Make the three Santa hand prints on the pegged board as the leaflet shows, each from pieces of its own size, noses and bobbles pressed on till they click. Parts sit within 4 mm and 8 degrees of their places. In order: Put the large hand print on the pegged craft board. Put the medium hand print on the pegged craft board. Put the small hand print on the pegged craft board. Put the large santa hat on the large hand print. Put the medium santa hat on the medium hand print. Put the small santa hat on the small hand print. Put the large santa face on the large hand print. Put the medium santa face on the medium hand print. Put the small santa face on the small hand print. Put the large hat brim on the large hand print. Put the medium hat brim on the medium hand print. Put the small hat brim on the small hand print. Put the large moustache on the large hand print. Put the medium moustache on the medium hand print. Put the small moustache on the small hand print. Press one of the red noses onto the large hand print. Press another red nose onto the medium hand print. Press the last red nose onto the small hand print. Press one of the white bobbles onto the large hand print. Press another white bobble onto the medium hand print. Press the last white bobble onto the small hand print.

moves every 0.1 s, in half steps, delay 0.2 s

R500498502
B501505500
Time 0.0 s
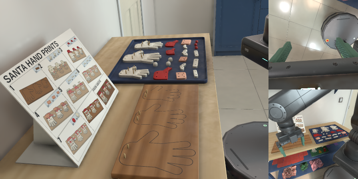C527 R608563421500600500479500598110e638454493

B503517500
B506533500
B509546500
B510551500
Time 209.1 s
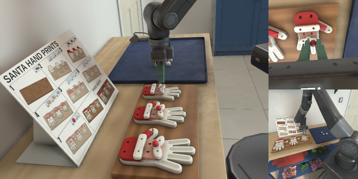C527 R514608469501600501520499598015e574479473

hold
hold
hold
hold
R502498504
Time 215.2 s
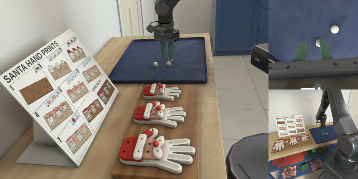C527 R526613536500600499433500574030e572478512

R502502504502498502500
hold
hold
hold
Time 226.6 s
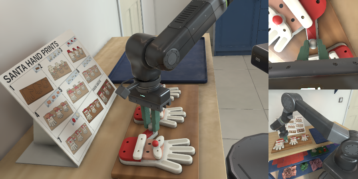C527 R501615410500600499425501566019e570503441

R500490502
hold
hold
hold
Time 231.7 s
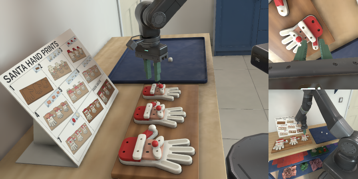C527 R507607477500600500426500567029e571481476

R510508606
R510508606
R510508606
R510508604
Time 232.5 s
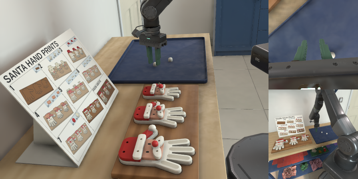C527 R511611520500600499426501567029e567481501

R509512581
R507514558
R504516534
R502510514
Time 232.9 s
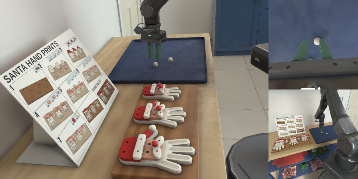C527 R513614540500600499426501568029e566484513

hold
hold
hold
hold
R502498496
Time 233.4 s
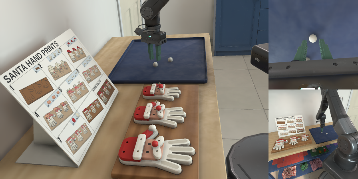C527 R513616545500600500426500568029e565487516

hold
R502498496
hold
hold
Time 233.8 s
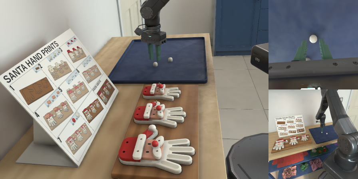C527 R513616545500600500426500568029e565486516

hold
R502512500
R502526500
R502530498
R500526498
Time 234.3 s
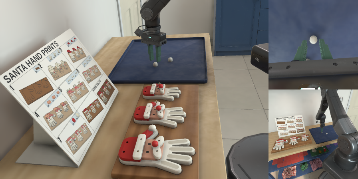C527 R513618545500600500426501568029e564487516

R502516498
hold
hold
R502498500500502502493
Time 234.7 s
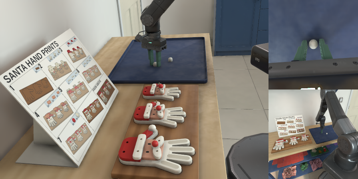C527 R513623545500600500426501568029e562491517

hold
R502498500500500500500
hold
R502498498502500500493
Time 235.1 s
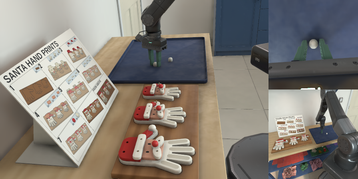C527 R513623545500600500427500568028e562491517

hold
hold
hold
R502498500500500500493
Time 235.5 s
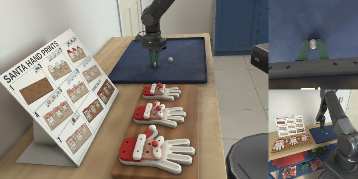C527 R513623544500600500427500568020e562491516

R502496498500500500504
R501484490
R499474476
R498470446
R499470420
R499472401500498500500
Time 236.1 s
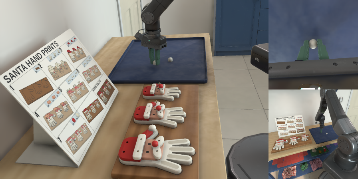C527 R512620541500600500427500568019e563489515

R498476394
R497476390
R495476390
R495476390
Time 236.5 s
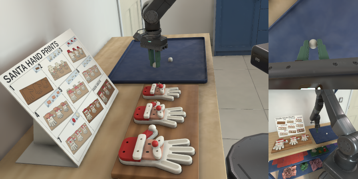C527 R511615522500600501426500568019e566483502

R498476392
R498476392498498500500
R495478390
R495484390
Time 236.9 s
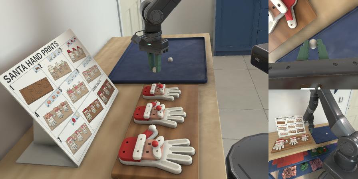C527 R510610499500600501426500568019e569480489

R495490390
R497498390
R496504392
R496512400
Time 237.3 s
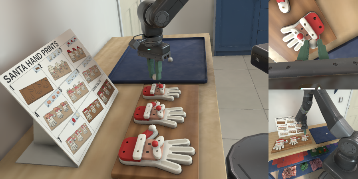C527 R509606472500600500426500567019e572480476

R498520412
R499526440
R500524468
R501514488498498500500
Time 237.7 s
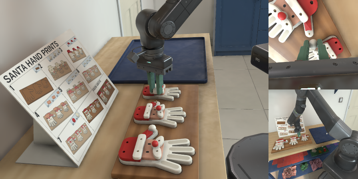C527 R508609453500600500426500567019e572484464

hold
hold
hold
hold
hold
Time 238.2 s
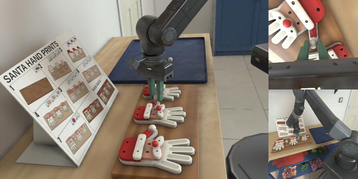C527 R508613448500600500425500566019e571487461

R500498504
hold
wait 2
R500502502
R498504502
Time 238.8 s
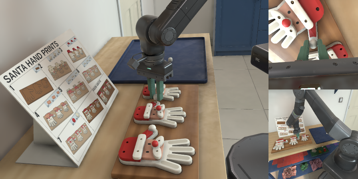C527 R507613449500600500425500566019e570487461

R498506500
R500506500
R502508502
R502508502
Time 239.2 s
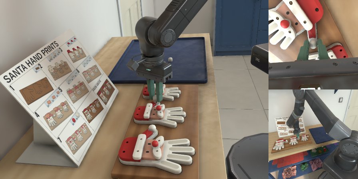C527 R507614449500600500425500566019e570488461

R502506502
hold
hold
hold
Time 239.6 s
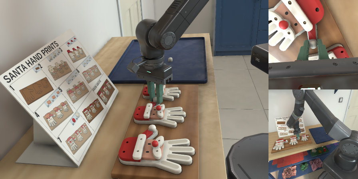C527 R507616449500600500425500566019e569489461

R502510500
R502520500
R502522500
hold
R502506500500500500500
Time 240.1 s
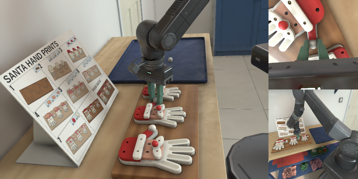C527 R507617449500600500425500566020e569490460

R502496500
R502490502
R502486502
R502486500
